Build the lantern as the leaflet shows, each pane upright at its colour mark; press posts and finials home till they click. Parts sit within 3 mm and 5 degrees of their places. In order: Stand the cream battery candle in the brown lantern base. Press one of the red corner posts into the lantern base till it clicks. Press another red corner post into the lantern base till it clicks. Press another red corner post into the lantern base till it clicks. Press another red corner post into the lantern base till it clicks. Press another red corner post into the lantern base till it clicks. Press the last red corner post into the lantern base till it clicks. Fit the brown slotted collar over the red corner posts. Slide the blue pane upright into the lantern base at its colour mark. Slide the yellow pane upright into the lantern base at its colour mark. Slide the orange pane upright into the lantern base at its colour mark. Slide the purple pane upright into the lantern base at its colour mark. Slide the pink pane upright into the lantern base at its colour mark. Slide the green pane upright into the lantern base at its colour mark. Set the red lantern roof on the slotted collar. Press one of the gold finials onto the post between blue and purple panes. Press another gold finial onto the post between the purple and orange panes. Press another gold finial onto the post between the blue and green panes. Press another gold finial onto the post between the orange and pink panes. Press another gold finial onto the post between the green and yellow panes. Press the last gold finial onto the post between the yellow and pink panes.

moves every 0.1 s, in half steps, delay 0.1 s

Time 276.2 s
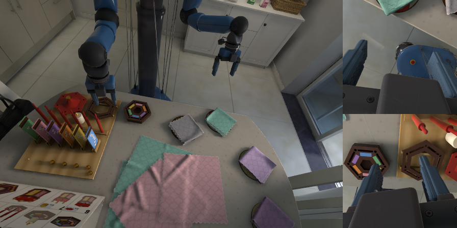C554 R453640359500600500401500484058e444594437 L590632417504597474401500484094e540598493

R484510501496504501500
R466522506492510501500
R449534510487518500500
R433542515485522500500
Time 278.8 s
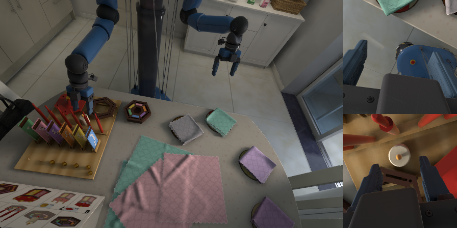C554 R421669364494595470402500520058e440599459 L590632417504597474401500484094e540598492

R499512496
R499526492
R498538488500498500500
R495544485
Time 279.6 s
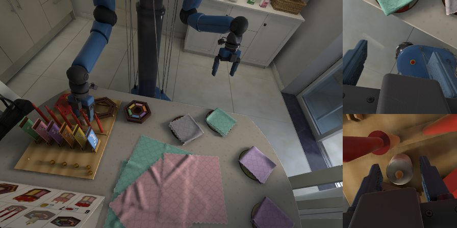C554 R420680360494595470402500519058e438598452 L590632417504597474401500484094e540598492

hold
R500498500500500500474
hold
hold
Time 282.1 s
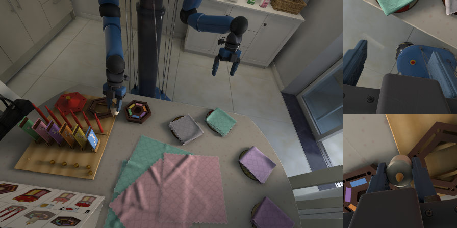C554 R457670374491595470404499526037e441599467 L590632417504597474401500484094e540598492

R592498532499506498500
R587500531499504498500
R571506526501504497500
R552512519
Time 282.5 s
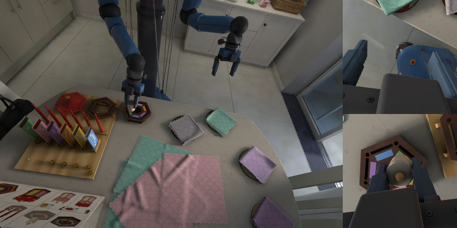C554 R478671382490595470405500531037e441599465 L590632417504597474401500484094e540598492

R530518509
R511522503500500500500
R500514500
hold
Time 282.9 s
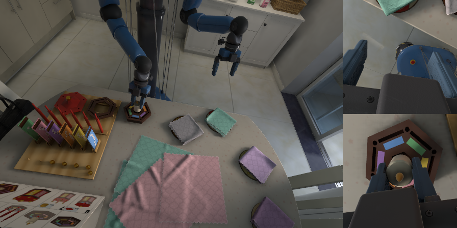C554 R482674383490595471405500531037e442599464 L590632417504597474401500484094e540598492

R500500500
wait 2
R500502500
R499508503
R499510503
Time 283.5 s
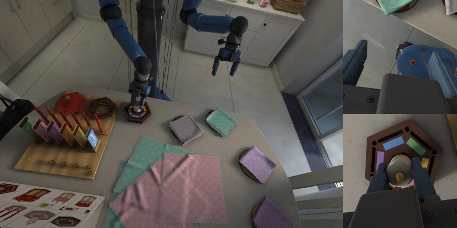C554 R482675383490595471405500531037e442599464 L590632417504597474401500484094e540598493

R499510503
R500508500
R500508500
R500508500
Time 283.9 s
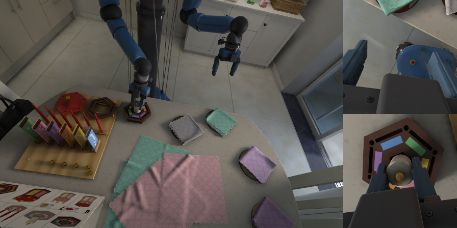C554 R481677384490595471405500531037e443599463 L590632417504597474401500484094e540598492

R500510500
hold
R500500500
hold
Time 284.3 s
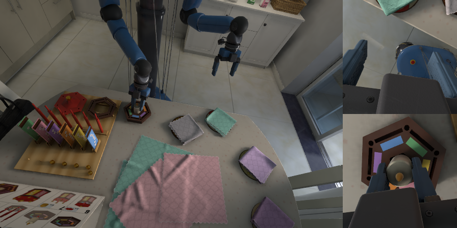C554 R481679384490595471405500531037e443599463 L590632417504597474401500484094e540598492

hold
hold
hold
hold
R500500500500500500516
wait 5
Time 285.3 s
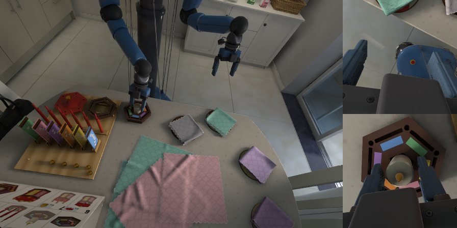C554 R481679384490595471405500531053e443599463 L590632417504597474401500484094e540598492

hold
R501484502
R501462502
R497442497
R491428492502498499469
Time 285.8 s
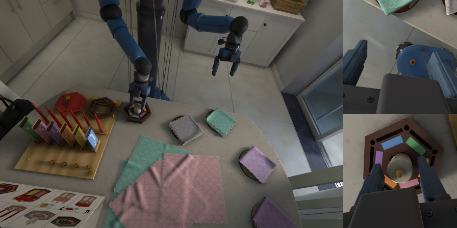C554 R481673384490595471405500531053e442599464 L590632417504597474401500484094e540598492

R479426481506494498500
R463432468510492499500
R449442451512488498500
R438454442515484500500
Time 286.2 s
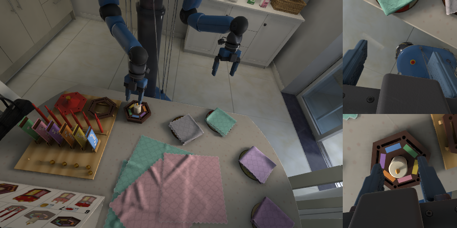C554 R475657378493597475404500526045e442599462 L590632417504597474401500484094e540598493

R432462438515484500500
R430466436516484499500
R430468436516482497500
R430468436516482497500
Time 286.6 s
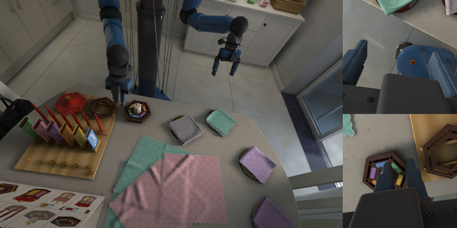C554 R462650366497599485401499515022e444598452 L590632417504597474401500484094e540598492

R430470438516484499500
R436474443515484500500
R451486457510488499500
R471500474506494500500
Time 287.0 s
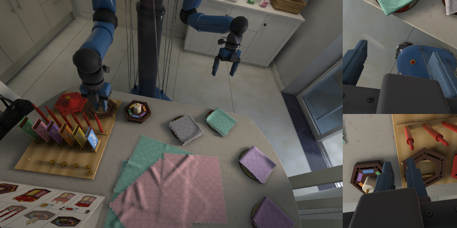C554 R446643351500600498400500501022e442592430 L590632417504597474401500484094e540598493

R486506488503496501500
hold
hold
hold
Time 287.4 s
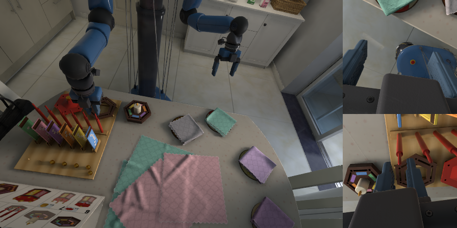C554 R443644348500600500400500498022e442591428 L590632417504597474401500484094e540598492

R500504500
R500524500
R502544499
R502550499
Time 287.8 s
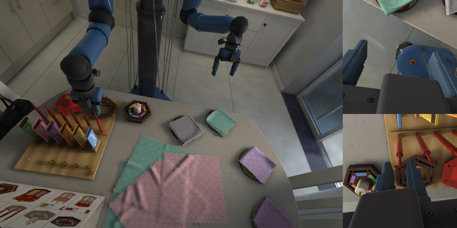C554 R443646348500600500400500498022e442591428 L590632417504597474401500484094e540598493

R500544500
R500526500
hold
hold
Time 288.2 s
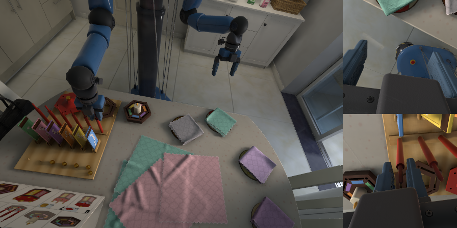C554 R443656348500600500400500498022e442591428 L590632417504597474401500484094e540598492

R501500502500502500478
R501500502
hold
hold
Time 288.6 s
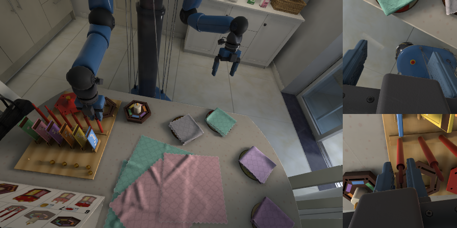C554 R443656348500600500400500499015e442591428 L590632417504597474401500484094e540598492

hold
hold
hold
hold
R500486500
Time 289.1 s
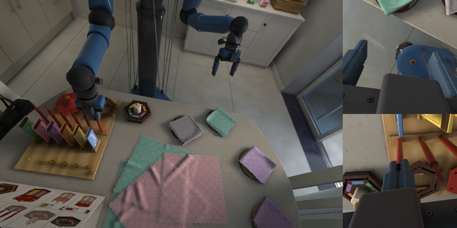C554 R443656348500600500400500499005e442591428 L590632417504597474401500484094e540598492

R505472503
R524470511
R547476523500502500500
R572482534500504500500
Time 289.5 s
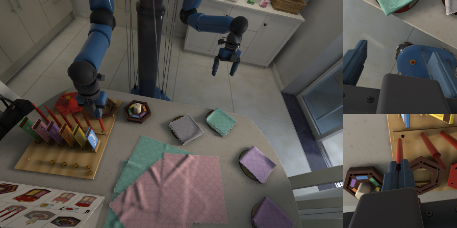C554 R449650351500600500400500500005e443592431 L589632417504597474401500484094e540598492

R589486543500504500500
R594488546502504499500
R596490545502506499500
R596490545499506498500
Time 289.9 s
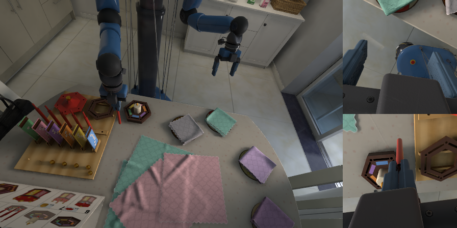C554 R469647361499600500400499504005e449594438 L590632417504597474401500484094e540598493

R592494544499504498500
R577500537502504499500
R560508529502504499500
R535516516
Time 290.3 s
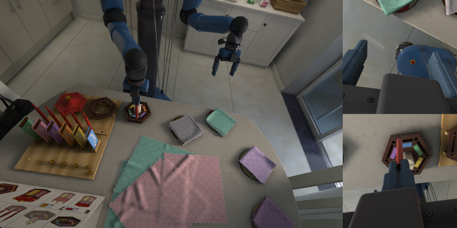C554 R485647369499600500400499507005e452595441 L590632417504597474401500484094e540598492

R513522507
R503516501
hold
hold
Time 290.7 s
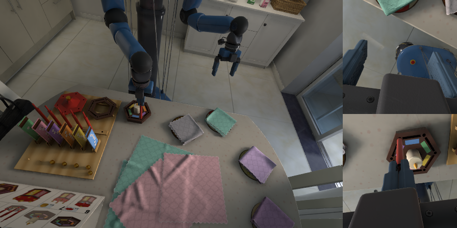C554 R488650370500600500400500507005e453595442 L590632417504597474401500484094e540598492

hold
R499502498
R499508498
R500512500
R500514500
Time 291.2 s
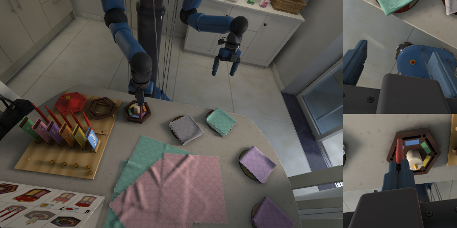C554 R488652370500600500400500507005e453595441 L590632417504597474401500484094e540598493

R498516501
R500516500
R501518502
R499526503
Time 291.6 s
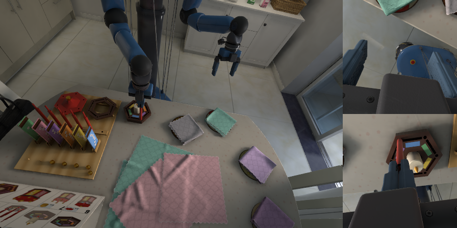C554 R488654370500600500400500507005e453594441 L590632417504597474401500484094e540598492

hold
R498524501
hold
hold
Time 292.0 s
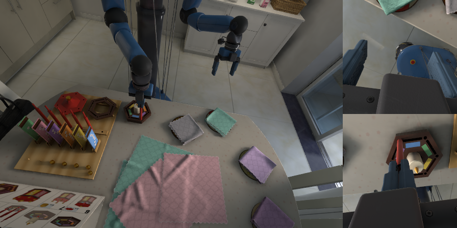C554 R488654370500600500400500507005e453594441 L590632418504597474401500484094e540598493

R499510503
R499500503502500499512
R500498500502500499500
hold
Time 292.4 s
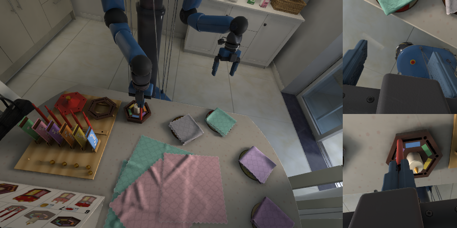C554 R488654370500600500400500507005e453595442 L590633417504597474401500484094e540598492

hold
R499494503
R499478503
R500460500
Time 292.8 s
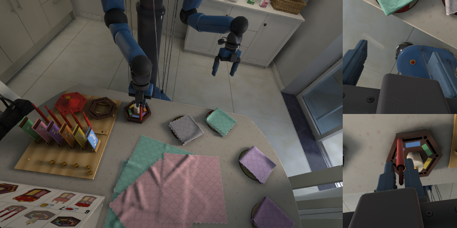C554 R488653370500600500400500507017e453595442 L590632417504597474401500484094e540598492

R499454498
R497456497500500500505
R481466493
R463478489
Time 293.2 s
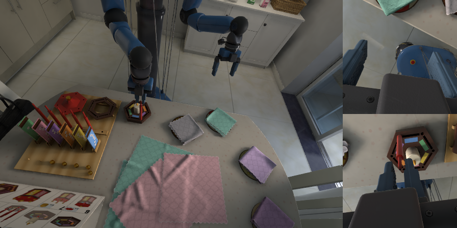C554 R488644370500600500400500507017e453595441 L590632417504597474401500484094e540598492

R437490480
R418496472
R408498468
R406500467500502500500
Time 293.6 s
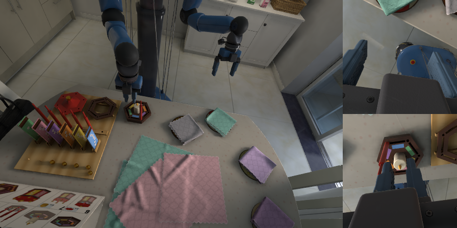C554 R475641365500600500400500507022e449595440 L590632417504597474401500484094e540598492

R406500467
R408498468
R408500468
R408502468
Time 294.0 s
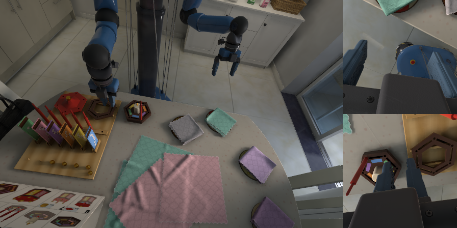C554 R451641357501600501400501508022e443593435 L590632417504597474401500484094e540598492

R413502469
R423506474
R446512481498502501500
R469516489
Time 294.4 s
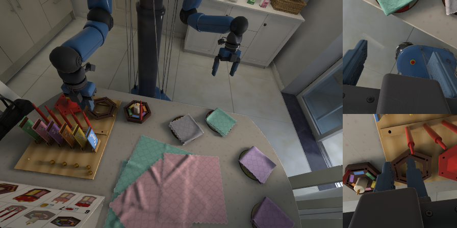C554 R433642350501600500400501508022e438591429 L590632417504597474401500484094e540598492

hold
R498502501501500502500
hold
hold
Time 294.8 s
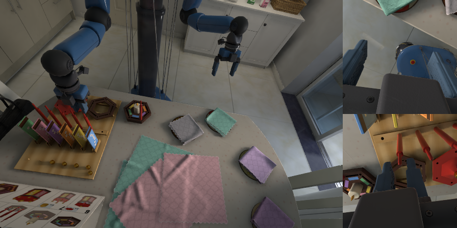C554 R430644349500600500400500509022e438591429 L590632417504597474401500484094e540598492

R500522500
R500546500
R501552502
R502546499
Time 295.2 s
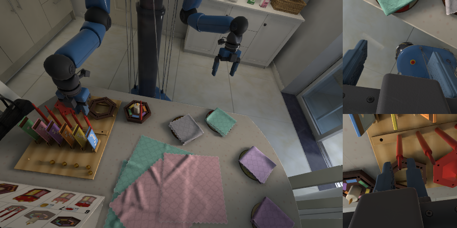C554 R430649349500600500400500509022e438591429 L590632417504597474401500484094e540598492

R502526499
R500506500
hold
R501500502501500502478
